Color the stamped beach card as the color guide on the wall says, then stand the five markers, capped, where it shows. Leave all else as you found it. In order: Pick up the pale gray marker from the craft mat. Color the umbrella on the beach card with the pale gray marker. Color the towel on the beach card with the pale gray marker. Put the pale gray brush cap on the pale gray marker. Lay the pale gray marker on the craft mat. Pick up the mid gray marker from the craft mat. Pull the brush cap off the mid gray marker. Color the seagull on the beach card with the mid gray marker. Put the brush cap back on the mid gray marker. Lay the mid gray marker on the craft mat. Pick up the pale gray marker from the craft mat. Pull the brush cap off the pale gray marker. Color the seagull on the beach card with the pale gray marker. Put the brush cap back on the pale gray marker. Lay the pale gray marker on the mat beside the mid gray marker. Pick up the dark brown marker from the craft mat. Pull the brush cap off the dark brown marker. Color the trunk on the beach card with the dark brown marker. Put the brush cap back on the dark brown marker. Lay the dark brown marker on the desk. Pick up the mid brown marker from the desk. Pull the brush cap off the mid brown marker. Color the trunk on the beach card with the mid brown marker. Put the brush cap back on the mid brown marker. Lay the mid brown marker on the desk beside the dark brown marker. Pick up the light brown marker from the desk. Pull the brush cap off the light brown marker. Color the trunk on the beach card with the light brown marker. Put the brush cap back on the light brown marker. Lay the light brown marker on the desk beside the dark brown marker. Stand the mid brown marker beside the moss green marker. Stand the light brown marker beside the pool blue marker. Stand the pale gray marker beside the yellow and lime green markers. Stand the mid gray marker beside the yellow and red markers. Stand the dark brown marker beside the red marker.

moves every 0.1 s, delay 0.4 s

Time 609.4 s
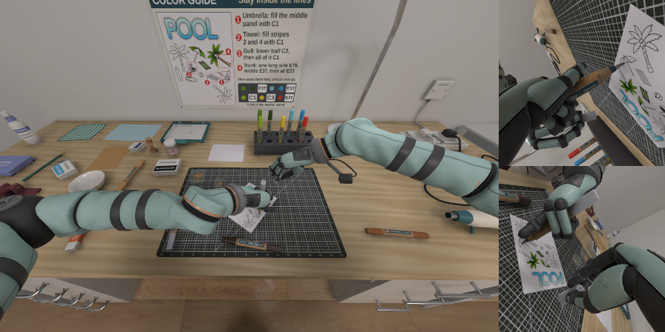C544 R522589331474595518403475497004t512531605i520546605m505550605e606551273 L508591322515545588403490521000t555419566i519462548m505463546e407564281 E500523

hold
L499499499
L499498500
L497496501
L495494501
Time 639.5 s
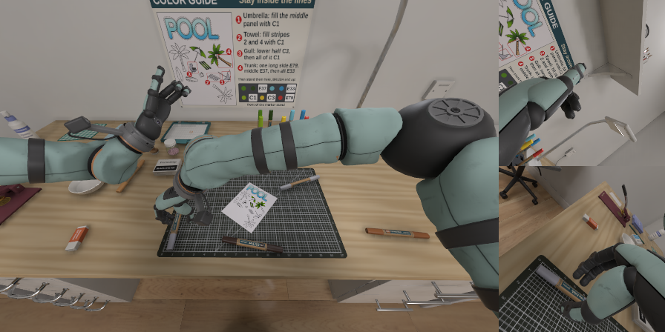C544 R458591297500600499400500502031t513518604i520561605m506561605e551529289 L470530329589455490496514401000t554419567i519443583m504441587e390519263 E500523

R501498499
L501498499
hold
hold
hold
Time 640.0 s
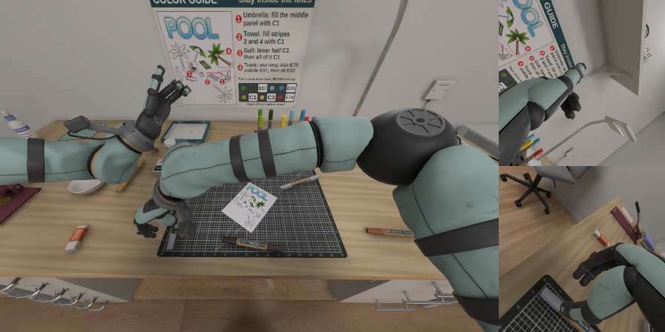C544 R452592292500600500400500492031t513518604i520561605m506561605e546531288 L470530329589455490496514401000t554419567i519443583m504441587e390519263 E500523

R502499499
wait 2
R501498499
hold
R501500499
R501504498
R501511496500499500500
R501519495
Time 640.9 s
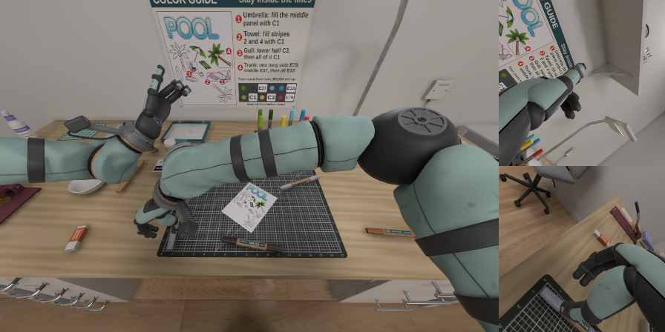C544 R452592292500600500400500493031t513518604i520561605m506561605e546531288 L470530329589455490496514401000t554419567i519443583m504441587e390519263 E500523

R501521496
R500517496
R500513497
R501509498
R502505499
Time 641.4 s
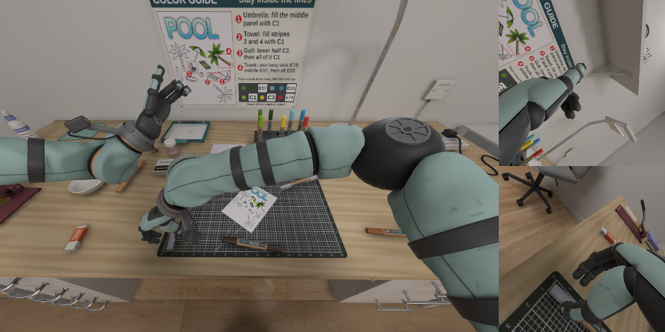C544 R452599291500600500400500492031t513518604i520561605m506561605e545534289 L470530329589455490496514401000t554419567i519443583m504441587e390519263 E500523

R501502499
hold
hold
R501500499
hold
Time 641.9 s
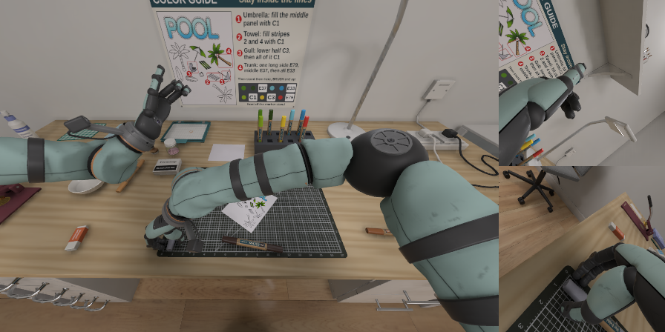C544 R452605290500600500400500492031t513518604i520561605m506561605e544538289 L470530329589455490496514401000t554419567i519443583m504441587e390519263 E500523

R501501499
hold
Rt500499501
Rm500501501
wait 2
R501500499t500503500i500498500m500498500
Rt500506500i500496501m500495500
hold
Rt500507499i500496500m500495500
Rt500508500i500494500m500495500
Ri500493500m500495500
Rt500506500i500494500m500495500
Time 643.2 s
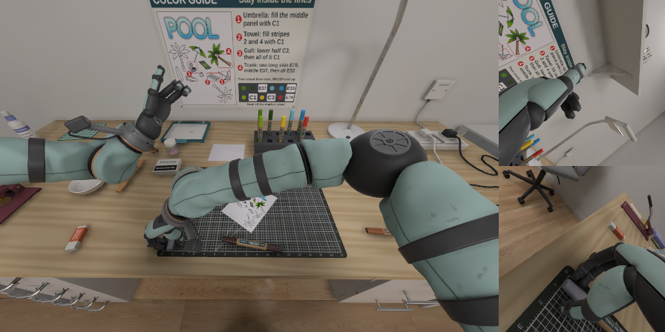C544 R452605290500600500400500492027t513519605i520559605m505558605e544538289 L470530329589455490496514401000t554419567i519443583m504441587e390519263 E500523

Rt500509499i500493500m500495500
Rt500510499i500493500m500495500
Rt500510499i500493500m500494500
Rt500507498i499497499m500498499
Rt501513495i499495497m499496497
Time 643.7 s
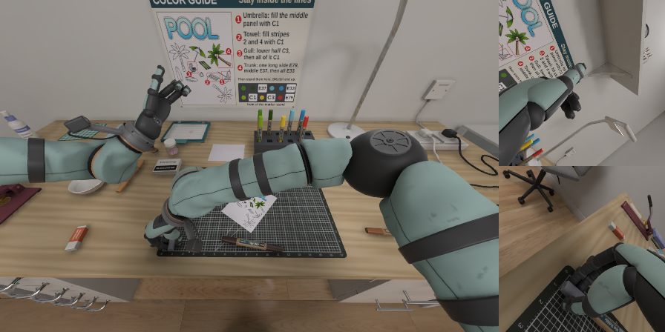C544 R452605290501600500400501492016t513523606i520551606m505551605e544538289 L470530329589455490496515401000t554419567i519443583m504441587e390519263 E500523

Rt502519493i498493496m499494496
Rt502521493
Ri498492497
Rt502519494m500493497
hold
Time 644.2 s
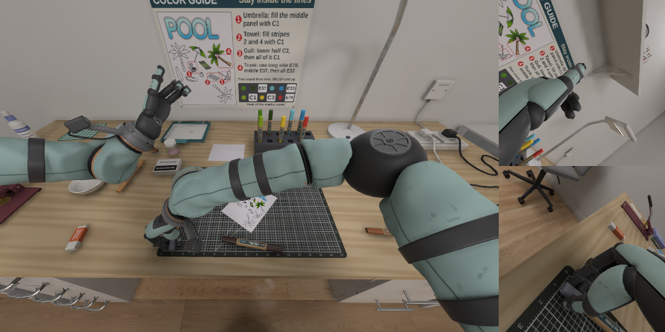C544 R452605290501600500400501492011t513524605i520547606m505548605e544538289 L470530329589455490496514401000t554419567i519443583m504441587e390519263 E500523

hold
R501495498
R501489499
R502477500501498500500e503489499
R504468501503496499500
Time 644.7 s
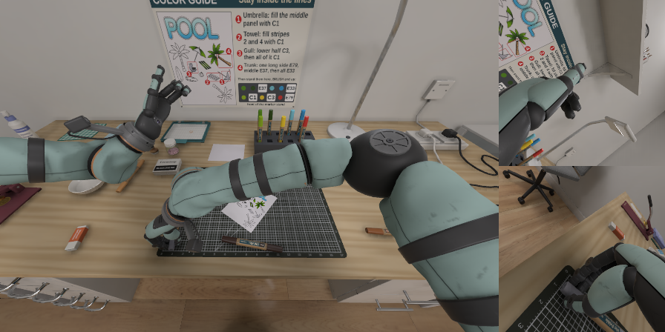C544 R452605290500600500400500492010t513525605i520548606m505548605e544538289 L470530329589455490496514401000t554419567i519443583m504441587e390519263 E500523

R509471506507489494500
R514478511510481489500
R517483514513478486500
R519485515514476485500
R519485515514476485500
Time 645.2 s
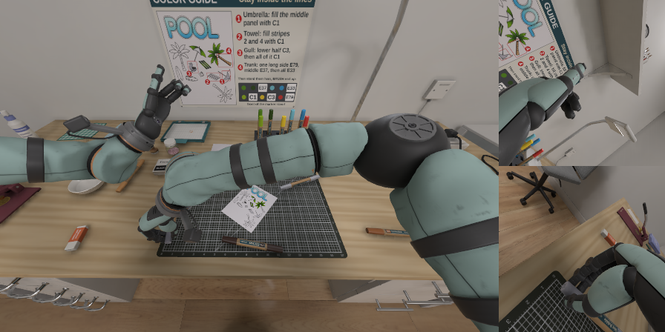C544 R453594291502600503401503486010t513526605i520548606m506549605e545533289 L470529329589455490496515401000t554419567i519443583m504441587e390519263 E500523

R519485514515476485500
R518486514516477485500e492486494
R518485513517478485500
R518485512517479485500
R518486512517479484500
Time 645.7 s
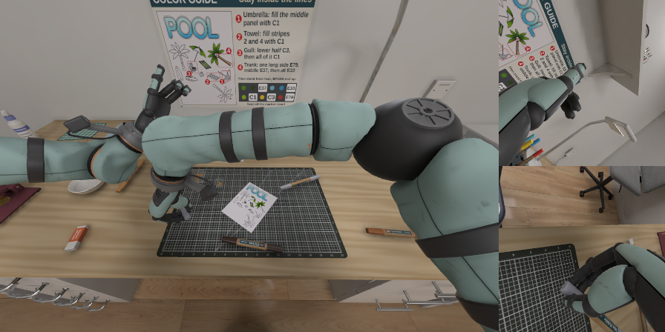C544 R463586300520592533420535451010t513526605i520548606m506549605e543528287 L470530329589455490496514401000t554419567i519443583m504441587e390519263 E500523

R517486513518479484500
R517485512518480484500
R517485511518480484500
R516485510519481484500
R515485510519481484500
